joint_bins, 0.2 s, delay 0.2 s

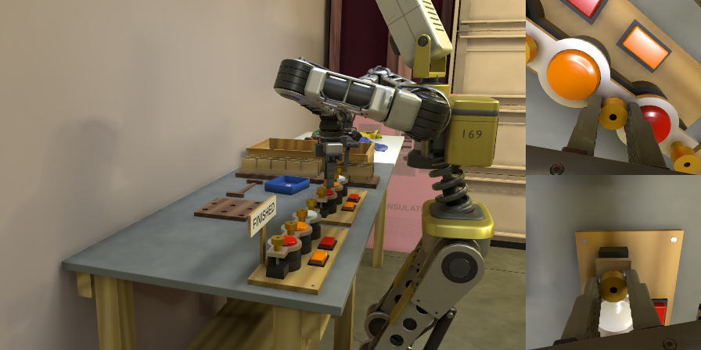R joints 115 60 -120 139 -88 76 155, 294 -206 91, 1 0 -100, -98 -19 -1, 25. L joints 106 11 -107 117 -81 71 -54, 296 -14 88, 0 0 -100, -39 92 0, 25. Torso joints 408. Base. Camera 65 1339 417, 30 -93 -22, -95 -31 0

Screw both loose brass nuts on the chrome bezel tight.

128 128 128 128 128 128 128 51 128 128 128 129 127 128 128 50 128 128 128 128
